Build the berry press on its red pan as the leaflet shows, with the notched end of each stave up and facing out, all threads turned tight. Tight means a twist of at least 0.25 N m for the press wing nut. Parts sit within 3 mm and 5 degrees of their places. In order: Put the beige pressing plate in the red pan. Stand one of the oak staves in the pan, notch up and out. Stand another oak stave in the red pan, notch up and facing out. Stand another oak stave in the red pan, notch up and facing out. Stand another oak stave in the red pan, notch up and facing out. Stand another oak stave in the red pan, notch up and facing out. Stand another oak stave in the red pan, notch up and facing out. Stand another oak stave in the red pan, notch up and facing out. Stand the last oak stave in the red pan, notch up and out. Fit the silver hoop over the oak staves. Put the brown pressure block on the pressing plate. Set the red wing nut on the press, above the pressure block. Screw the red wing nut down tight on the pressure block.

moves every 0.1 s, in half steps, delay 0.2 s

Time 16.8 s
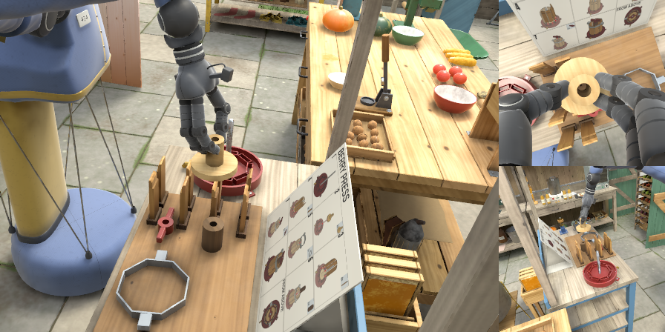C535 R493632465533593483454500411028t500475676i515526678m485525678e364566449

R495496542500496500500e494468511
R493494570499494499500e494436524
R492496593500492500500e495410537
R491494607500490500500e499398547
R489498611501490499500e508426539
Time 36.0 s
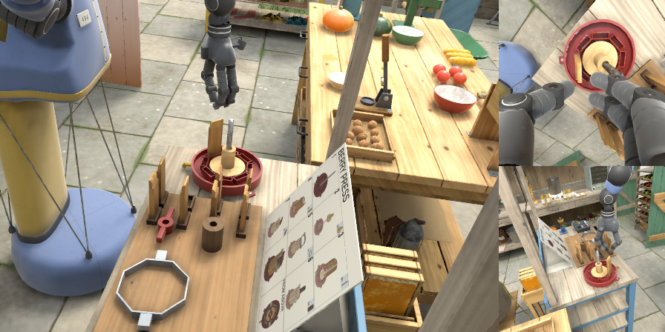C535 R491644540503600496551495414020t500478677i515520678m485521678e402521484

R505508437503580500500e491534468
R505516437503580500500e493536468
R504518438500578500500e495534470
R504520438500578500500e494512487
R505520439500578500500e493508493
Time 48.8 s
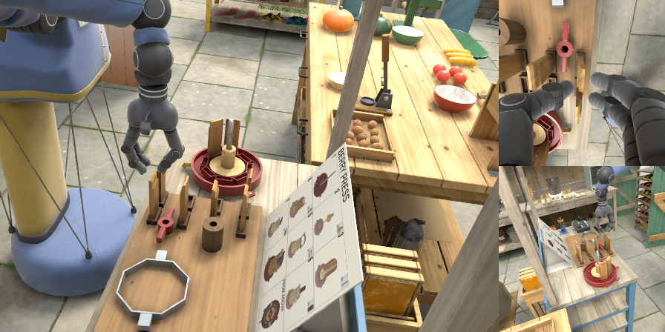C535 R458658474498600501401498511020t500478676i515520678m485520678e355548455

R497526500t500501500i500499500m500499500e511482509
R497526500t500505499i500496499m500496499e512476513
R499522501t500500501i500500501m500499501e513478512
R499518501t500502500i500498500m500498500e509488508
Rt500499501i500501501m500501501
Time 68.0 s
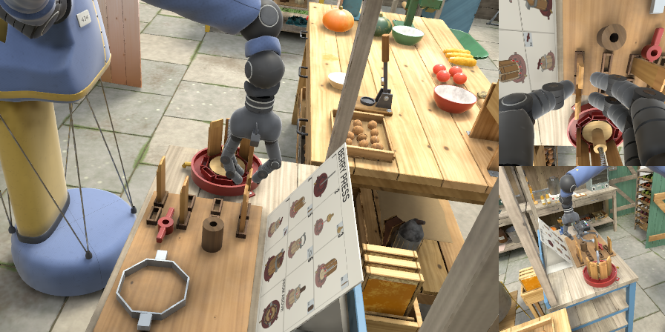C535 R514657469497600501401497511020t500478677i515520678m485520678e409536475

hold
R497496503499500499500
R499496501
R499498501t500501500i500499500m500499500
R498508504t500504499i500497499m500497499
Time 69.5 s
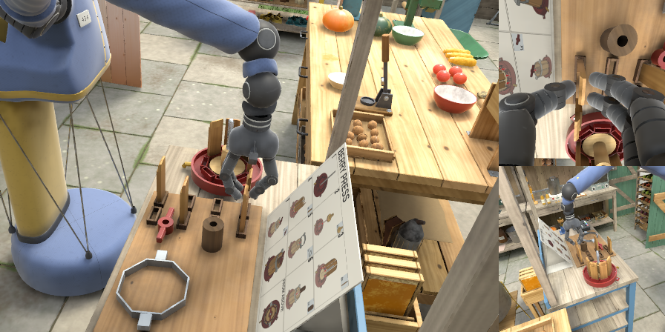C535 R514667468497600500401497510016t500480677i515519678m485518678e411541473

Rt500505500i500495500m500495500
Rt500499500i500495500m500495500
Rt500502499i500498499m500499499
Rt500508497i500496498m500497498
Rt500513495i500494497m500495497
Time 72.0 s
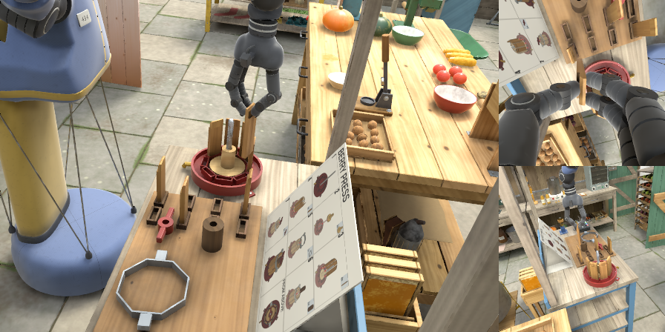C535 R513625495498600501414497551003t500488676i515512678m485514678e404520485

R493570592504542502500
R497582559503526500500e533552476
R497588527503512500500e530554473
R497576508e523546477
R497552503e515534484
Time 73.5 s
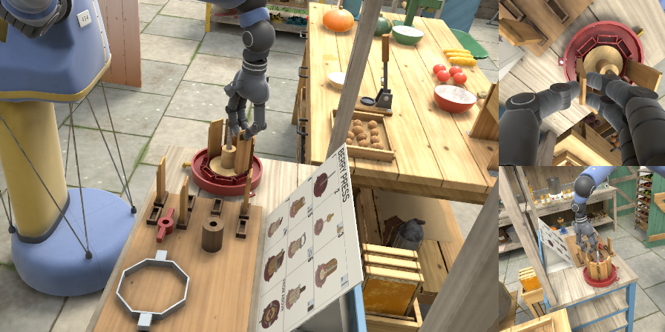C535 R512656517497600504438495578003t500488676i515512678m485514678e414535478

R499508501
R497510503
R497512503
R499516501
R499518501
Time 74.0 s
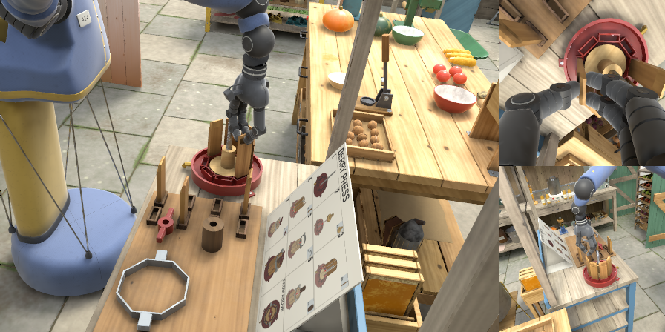C535 R512660517498600503439496579003t500488676i515512678m485514678e415537478

R497518503500500500500
R497510503
hold
hold
R498498504t500508497i500494498m500493498
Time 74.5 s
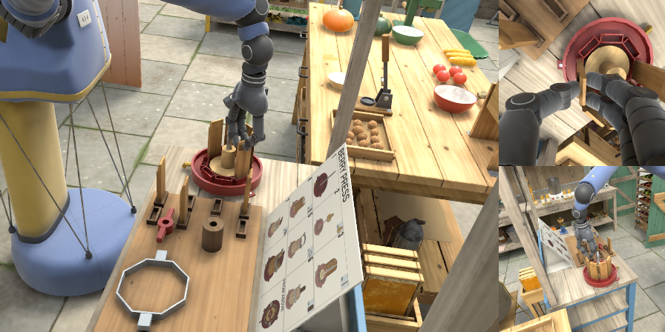C535 R512664517498600504439496579003t500488676i515512678m485514678e416539477

R500498503t500503499i500498499m500498499
Rt500499500i500501500m500501500
Rt500498500i500502500m500502500
R499498501t500497500i500503500m500503500
Rt500496500i500504500m500504500
R499496501t500496500
Rt500497500m500501500
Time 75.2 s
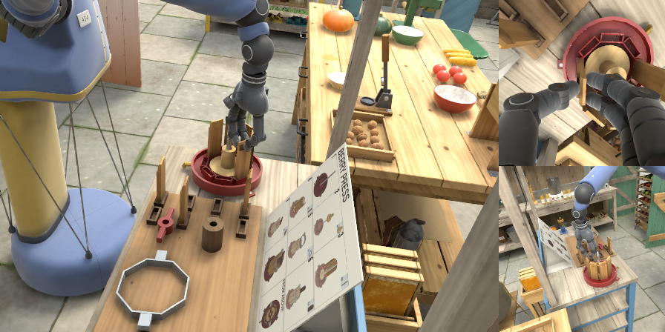C535 R513664517498600503439496579008t500485677i515515678m485516678e417539478

Rt500498500
hold
hold
hold
hold
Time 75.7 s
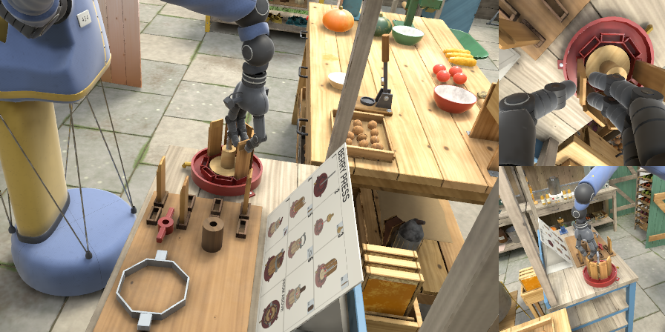C535 R513664517498600503439496579015t500481677i515518678m485518678e417539478

R497474503t500498500i500502500m500502500
R493452501500504500500
R475450493500528500500t500498500i500502500e471498486
R454464482499556501500e457514466
R442480474497572500500e447526456
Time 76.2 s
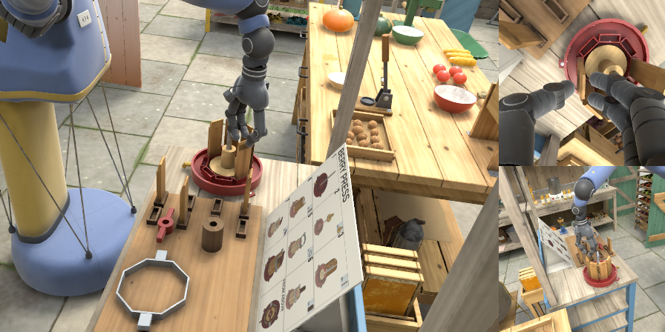C535 R512658516498600504442496581018t500479677i515520678m485520678e415537478

R439492471497578500500e445514466
R438498472499580501500e445504474
R439494477499578501500e446494481
R438494475499580501500e442498480
R438496472499580501500e441516472
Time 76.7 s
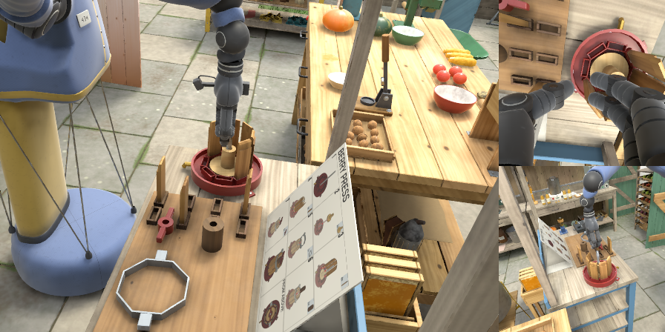C535 R497655509500600503506497600020t500478677i515520678m485520678e399539469

R437498471499580501500
R437498471500580500500
R439496474500580500500
R438496475499580501500
R439494474499580501500
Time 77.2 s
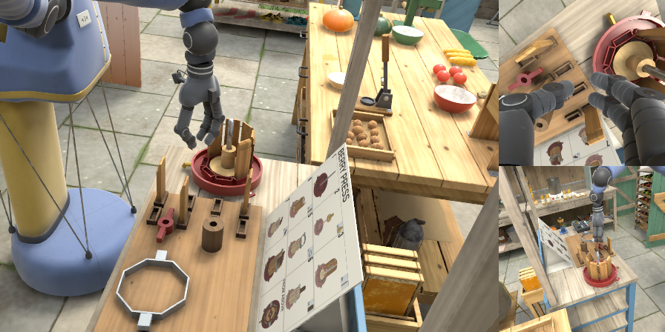C535 R481655501502600502571498570020t500478677i515520678m485520678e382544460

R439496474500578500500e440566462
R443498475500572500500
R448500477500566500500e448546477
R463508485500548500500e463510495
R479518495499526501500e480486504
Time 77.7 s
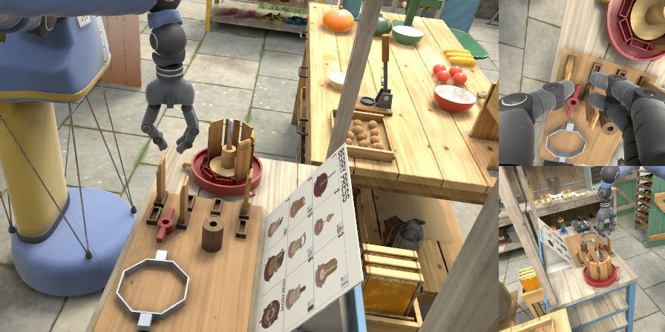C535 R465655493503600501600497507020t500478677i515520678m485520678e365559451

R493516501e497484505
R499506501499502501500e497496500
hold
hold
R493502501e493504498
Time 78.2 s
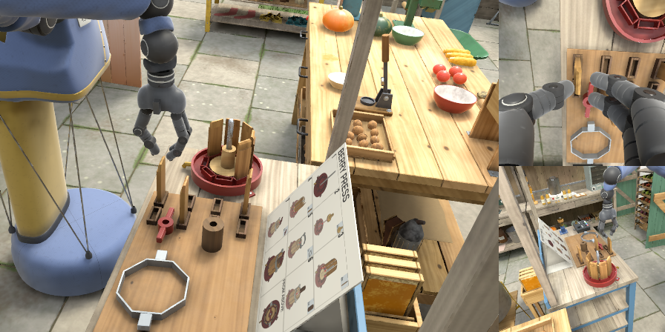C535 R462658491503600500599497489020t500478677i515520678m485520678e360558451

R491508502e493496501
R494518502e493486504
R497526503e500478508
R499528501e501482507
R499524501e501490504
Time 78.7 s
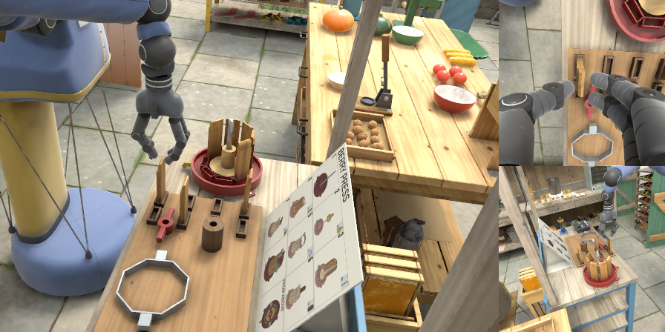C535 R461662491502600500599498489020t500478677i515520678m485520678e359555452

R497514503
hold
hold
R499496501t500505500i500495500m500496500
Rm500495500
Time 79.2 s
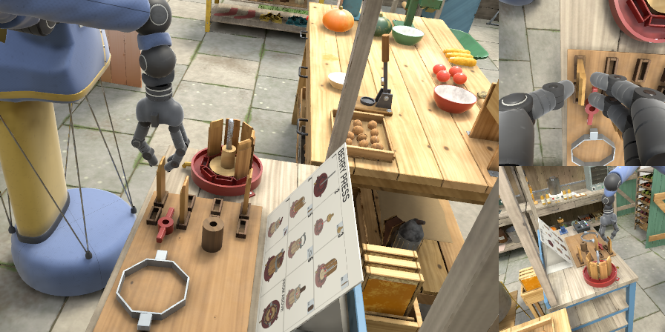C535 R461666491502600500599498489020t500478677i515520678m485520678e360551454

Rt500505500i500495500m500495500
Rt500506500i500494500m500495500
Rt500505500i500495500m500495500
Rt500505500i500494500m500495500
Rt500503499i500498499m500498499
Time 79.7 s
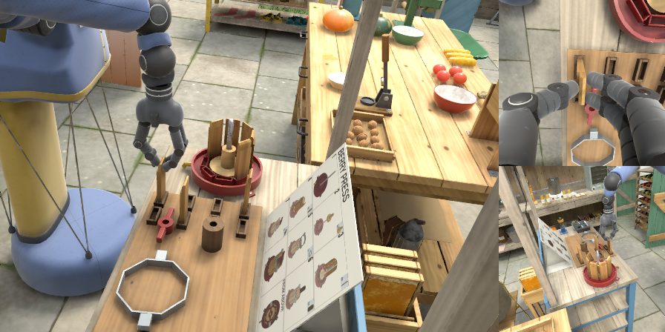C535 R461666491502600500599498489006t500485677i515514678m485514678e360551454

Rt500507496i500495497m500495497
Rt500511494i500492496m500492496
Rt500512494i500491496m500491496
hold
hold
R497474503e494470514
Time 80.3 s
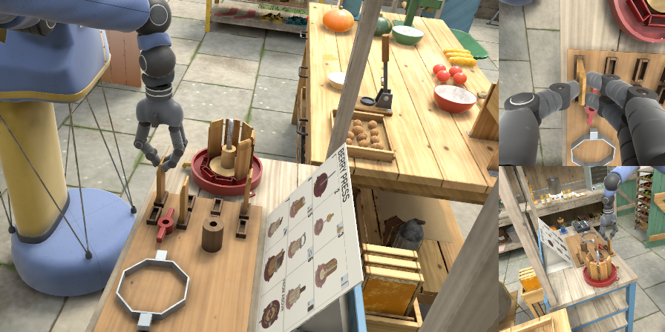C535 R461666491502600500599498489003t500487676i515512678m485513678e360551454

R501448504500496500500e490436531
R515424514499482499500e499426538
R530422522500464500500e516436536
R548446530501444501500
R562478536501428501500
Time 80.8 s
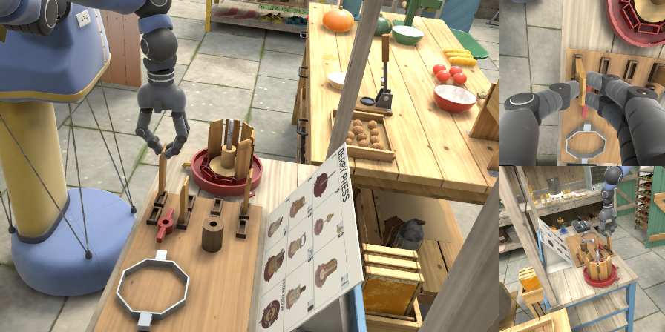C535 R463655492503600499600497498003t500487676i515512678m485513678e360540460

R570494540500420500500
R568496541500420500500e574484523
R565494544501420499500
R567494542503420497500
R567494542502420496500
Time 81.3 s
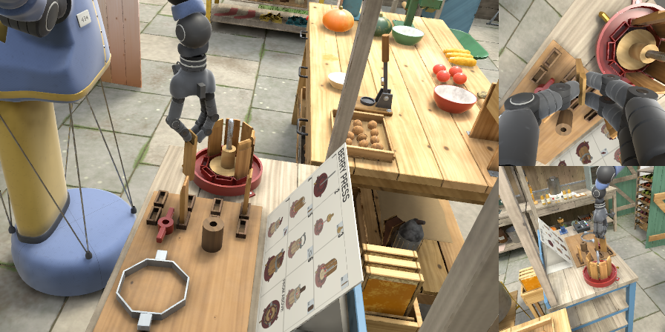C535 R480651502501600501579499561003t500487676i515512678m485513678e377528470

R567494542500422497500
R562500536500428497500
R553506533503438497500e557504519
R530518519503462497500e537522497
R508524506500486497500e519524488
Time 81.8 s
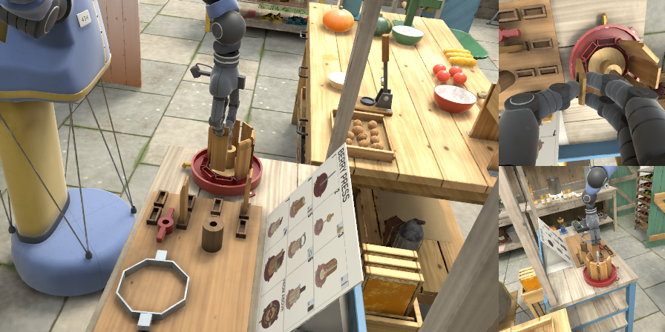C535 R498651512500600503521497598003t500487676i515512678m485513678e396520481

R499514501500498497500
R497502503
hold
hold
R497504503
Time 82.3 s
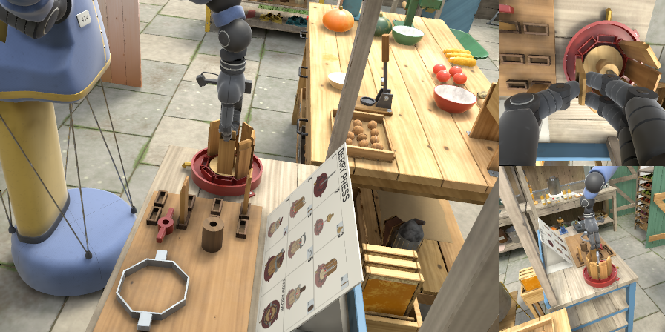C535 R500655514501600504510495599003t500487676i515512678m485513678e401523481

R497510503500502500500
R497512503
R497512503
R497514503
R499514501
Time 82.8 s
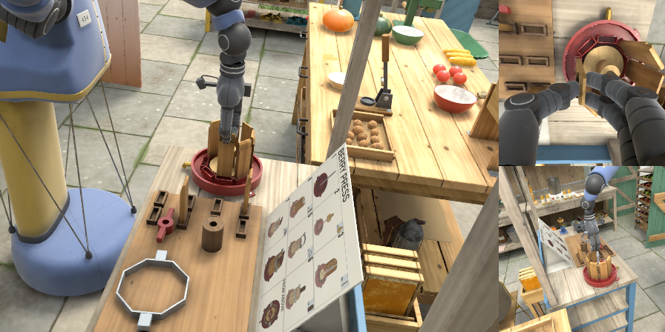C535 R500658514501600505511495599003t500487676i515512678m485513678e402524480

R499518501
R497520503
R497514503
hold
hold
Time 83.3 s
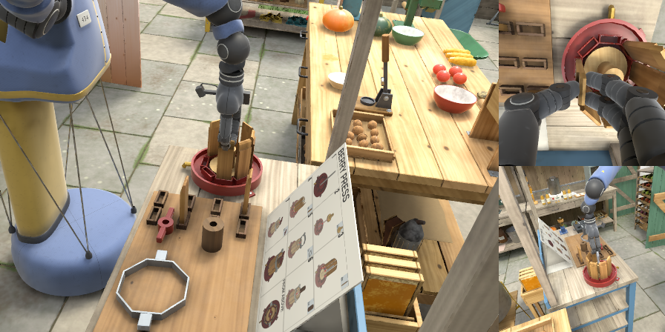C535 R500663514500600505511495599003t500487676i515512678m485513678e404527479

hold
Rt500505498i500495498m500496498
Rt500499500i500499500m500499500
R499498501t500499500i500502500m500501500
Rt500498500i500503500m500503500
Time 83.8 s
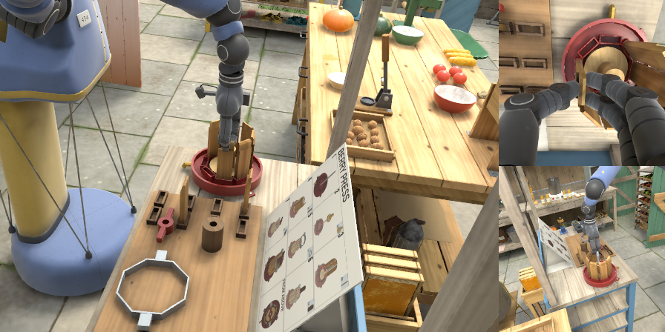C535 R500664514501600505511495599004t500486676i515512678m485513678e404527479

R499496501t500497500i500504500m500504500
Rt500497500i500504500m500504500
Rt500497500
Rt500498500
Ri500501500
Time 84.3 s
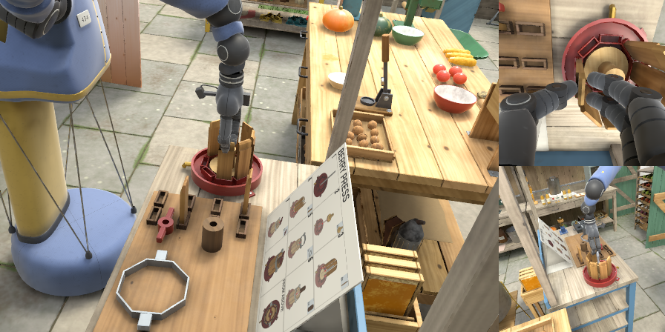C535 R500664514501600505511495599012t500482677i515517678m485517678e404527479

Rt500499500
hold
hold
hold
R497476503t500498500i500502500m500502500
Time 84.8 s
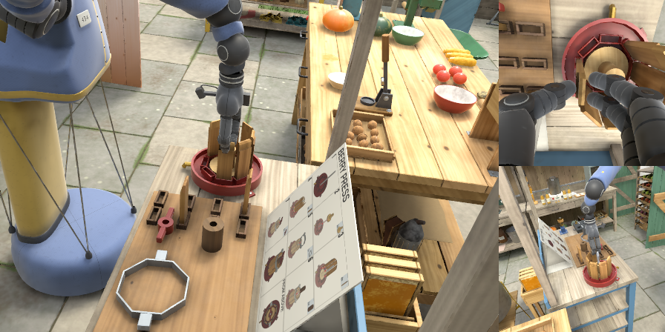C535 R500664514501600505511495599015t500480677i515518678m485518678e404527479

R499454501500504500500
R505440490500522500500t500498500m500502500
R511440477499542501500
R521462463499558501500
R524486457499568501500
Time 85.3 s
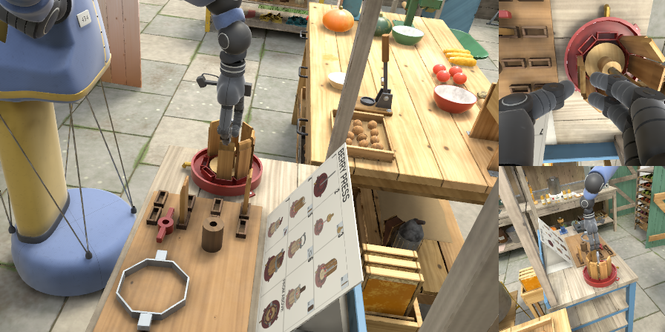C535 R501655512501600504522495598019t500478677i515520678m485520678e401525480

R525500453499576501500
R525502453499576501500
R524500455499576501500
R522500456497574500500
R524500455499574499500
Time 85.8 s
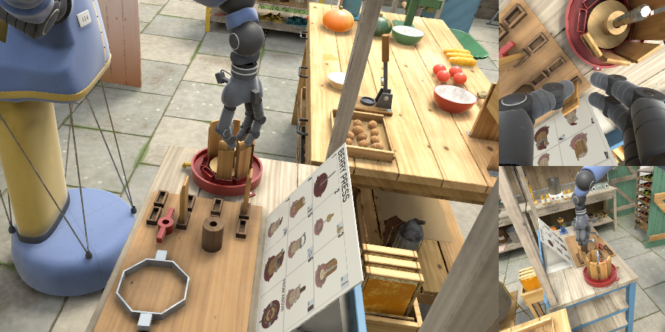C535 R508652500501600503576497565020t500478677i515520678m485520678e402528478

R525500456499574499500
R522504456499572499500
R522506462499564499500
R513514475499542499500
R503520492499518499500
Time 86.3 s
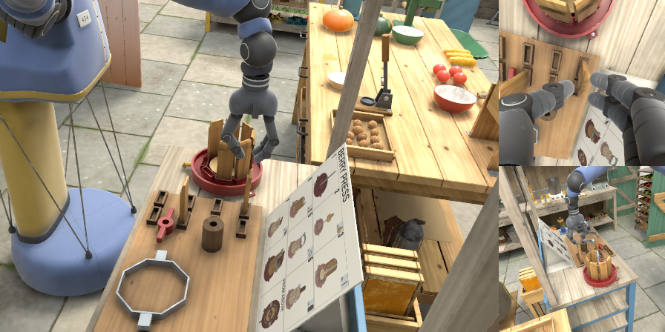C535 R515654487502600500600498503020t500478677i515520678m485520678e406534475

R497514500
R497502503
hold
hold
R500504506
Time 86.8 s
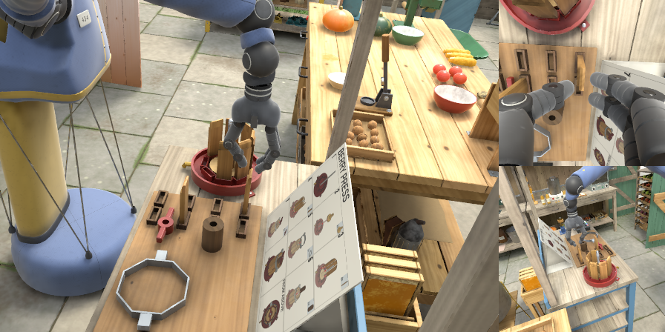C535 R516657485503600500599497489020t500478677i515520678m485520678e408538473

R501512507
R501520507
R500526506500498500500
R497532503
R497530503
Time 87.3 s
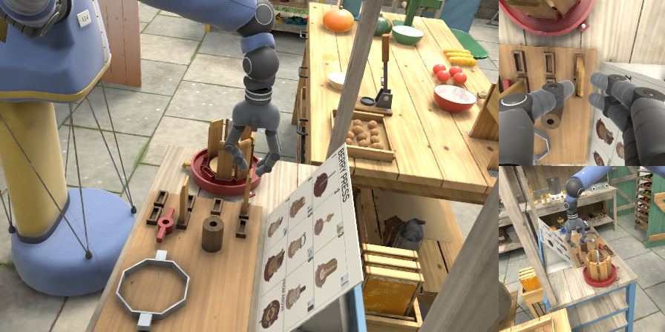C535 R517661486503600500599497490020t500478677i515520678m485520678e409539473

R499516501
hold
R497496503
Rt500504500i500495500m500496500
Rt500505500m500495500
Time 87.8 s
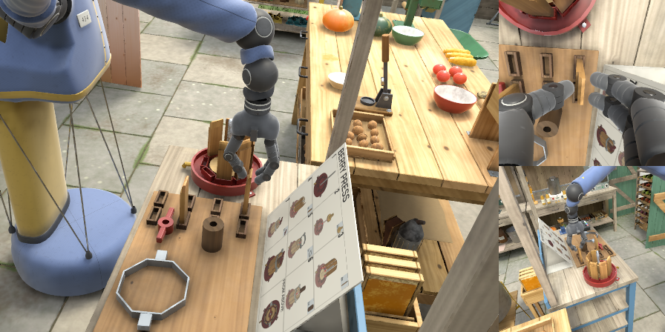C535 R517666486503600500599497490020t500478677i515520678m485520678e411541472

Rt500505500i500494500m500495500
Rt500505500i500494500m500495500
Rt500505500i500494500m500495500
Rt500505500i500494500m500495500
Rt500501500i500498500m500499500
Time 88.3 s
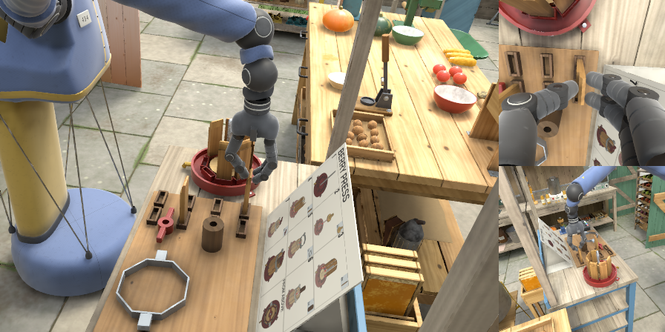C535 R517666486503600500599497490007t500484677i515513678m485514678e410541472

Rt500505497i500496497m500497498
Rt500509495i500493496m500493497
Rt500512494i500491495m500491496
Rt500511495
Ri500491497
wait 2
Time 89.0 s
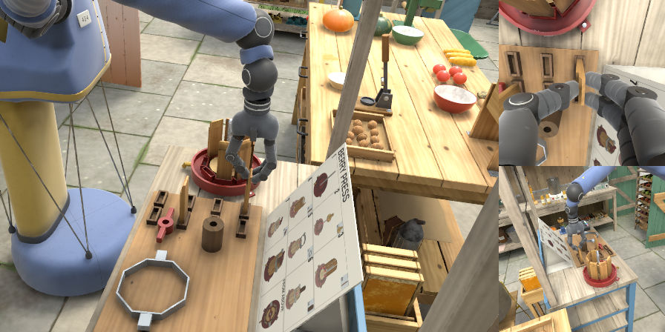C535 R517667486503600500599497490003t500486676i515511678m485512678e410541472

R497474503
R497448503
R498414504
R494390505
R485378513500492500500
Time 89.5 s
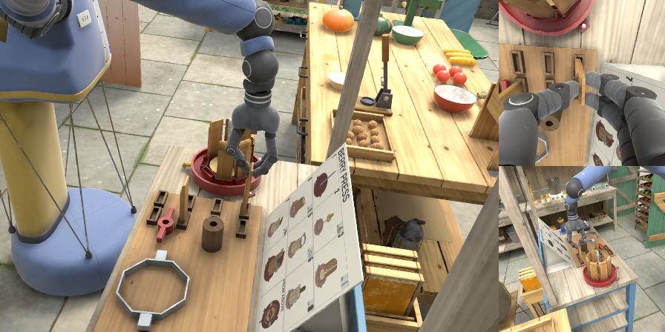C535 R517660486503600500599497490003t500486676i515511678m485512678e409539473

R473380524500482500500
R454396538499470501500
R436406551499460501500
R423422563500452500500
R414434569501448501500e431476495
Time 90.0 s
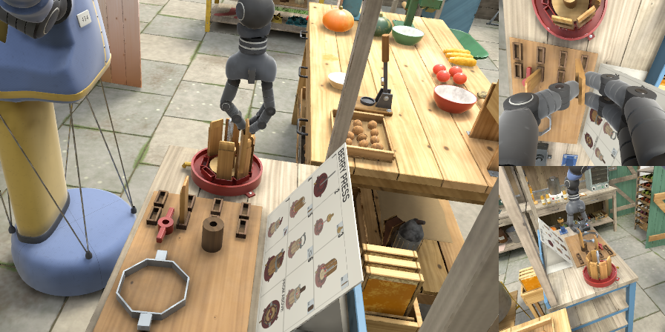C535 R510631491504600500600496506003t500486676i515511678m485512678e399526478

R411440571501444501500
R419442572501446501500
R446450578500452500500e462462526
R475468584500460500500
R503526564500476503500
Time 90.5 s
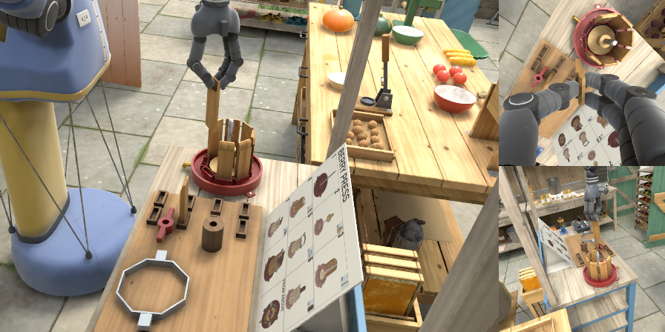C535 R488614509505600502586495551003t500486676i515511678m485512678e379518478

R518586535
R515620511
R503624503
R494612502
R494600505
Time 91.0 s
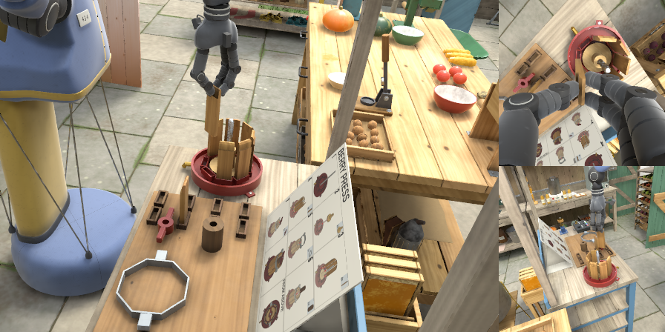C535 R490631519502600502578497563003t500486676i515511678m485512678e384517480

R498576504500500497500
R498554504
R500536503
R499524501
R499512501
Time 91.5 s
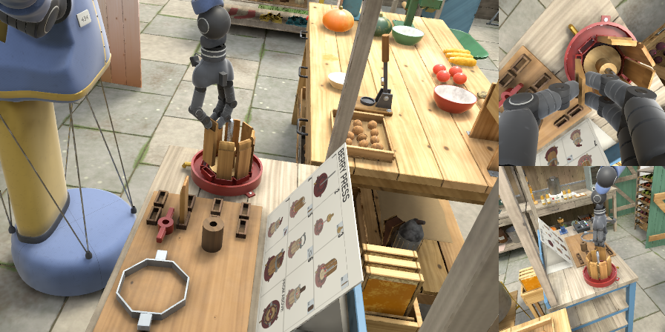C535 R489653520503600502577496563003t500486676i515511678m485512678e392527474

R497500503
R497496503
hold
hold
R498500504501502499500
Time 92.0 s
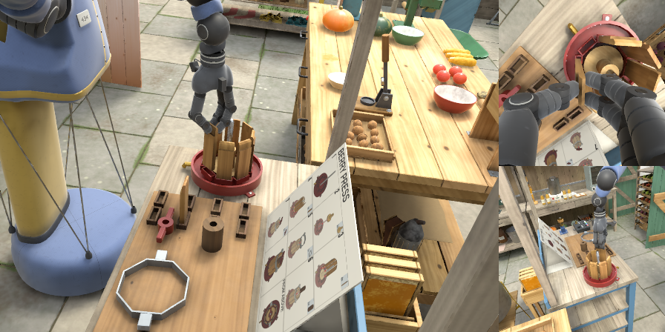C535 R489655520504600502578496563003t500486676i515511678m485512678e393529473

R498506504
R497508503501504499500
R498508504
R498508504
R497510503
R497514503
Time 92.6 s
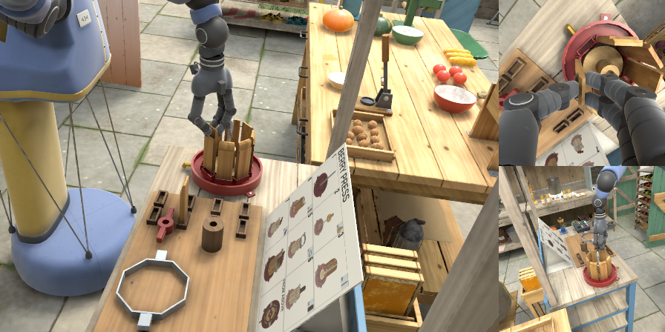C535 R489658520504600504579494561003t500486676i515511678m485512678e393531472

R497516503
R499518501
R499518501
R499512501
hold
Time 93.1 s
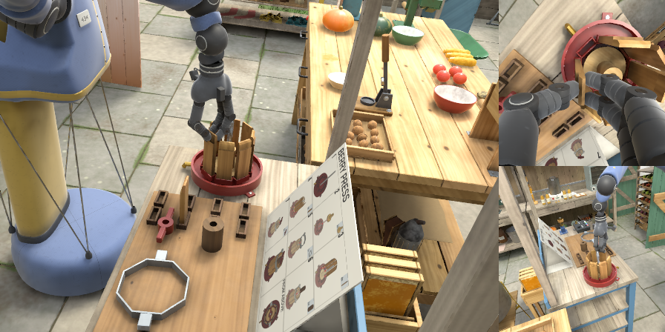C535 R489662520504600504579494561003t500486676i515511678m485512678e395532471

hold
Rt500508497i500493497m500494498
R497498503t500503499i500498499m500498499
Rt500499500i500501500m500501500
Rt500498500i500502500m500502500
Rt500497500i500503500m500503500
Rt500496500i500504500m500504500
Ri500504500
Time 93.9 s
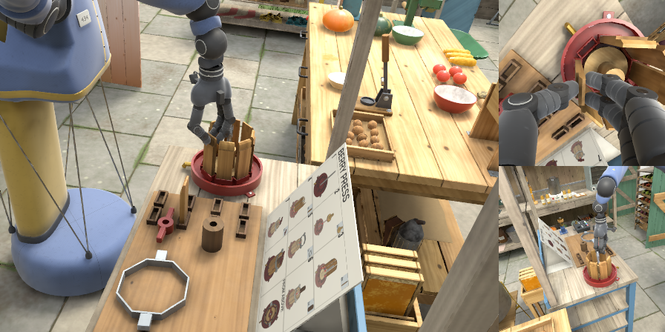C535 R489664520504600504579494561006t500485676i515513678m485514678e395533471

Ri500504500
hold
Rm500501500
hold
Rt500499500
hold
R497494503t500497500i500502500m500502500
R497476503
R497456500500502500500
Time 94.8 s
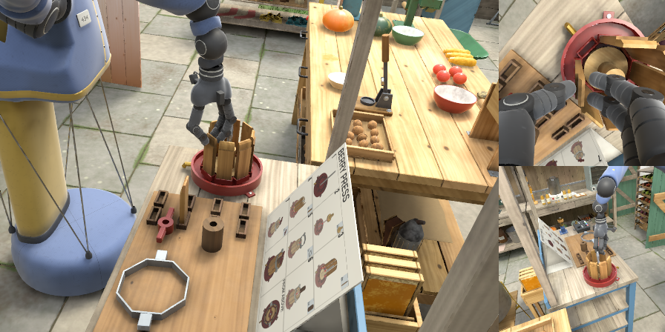C535 R489664520504600504579494561016t500480676i515519678m485518678e395533471

R494430487500508500500
R488418468499516501500
R481442437499532501500
R476478406500546503500
R472506391500550503500
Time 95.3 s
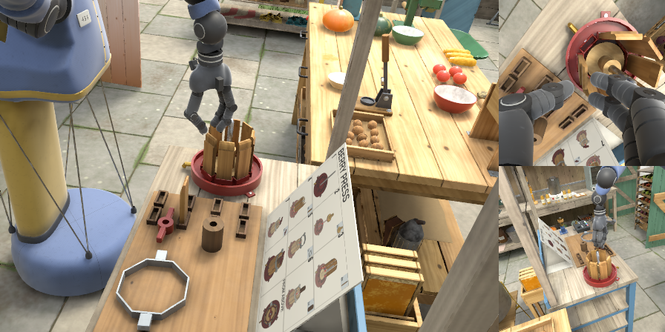C535 R488652516505600503582494556020t500478676i515521678m485520678e388529471

R473514388498552504500e457550458
R471516395497552503500e463528477
R471516398497550503500e467508490
R475512412496544501500e474508491
R479516428496536501500
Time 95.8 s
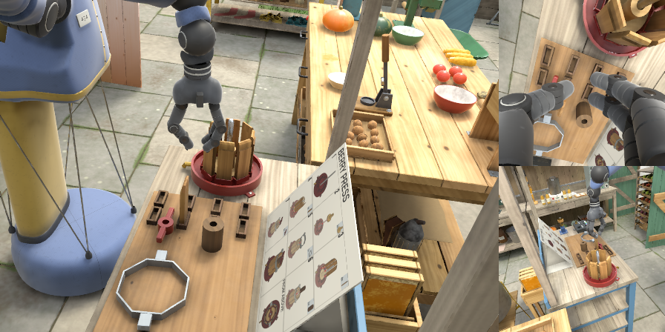C535 R482652489504600502599496515020t500478676i515521678m485520678e375538463

R486522457499522501500
R495524483
R499516499497502500500
hold
hold
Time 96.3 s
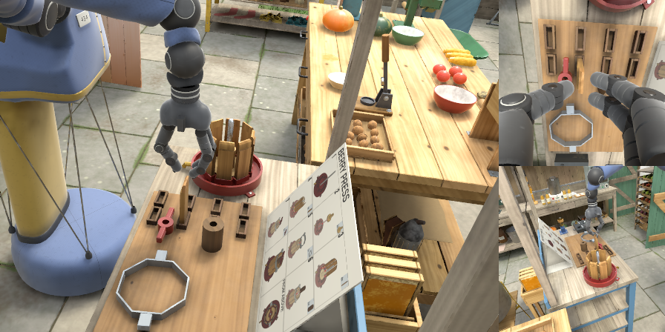C535 R478657473503600501599497489020t500478676i515521678m485520678e370542460

hold
R499508499t500502500i500498500m500498500
R497520497t500503499i500497499m500498499
R497528497500498500500t500502500i500498500m500499500
R497528500t500502499i500497499m500497499
